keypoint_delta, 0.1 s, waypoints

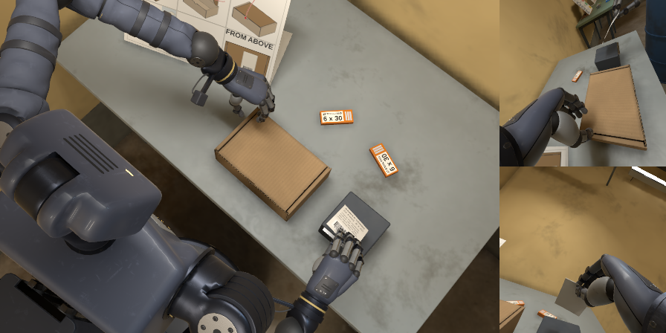R 188 1126 242, 37 45 81, 41 -86 29, 0, tips 15 39 124, 20 51 125, 4 50 125, -13 53 121, -28 49 110. L 5 1192 543, 2 99 -13, -98 5 21, 28, tips 15 -24 125, 21 -67 125, 4 -67 126, -12 -68 122, -28 -69 109. Base. Camera 1332, 0 94 33, 100 0 0

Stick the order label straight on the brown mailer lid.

R499481502495505499499497502t501509497i500494498m501496498r500500500l500501500 L498504502511500501494500504t500495500i500504500m500506500r500505500l500505500 B500500500
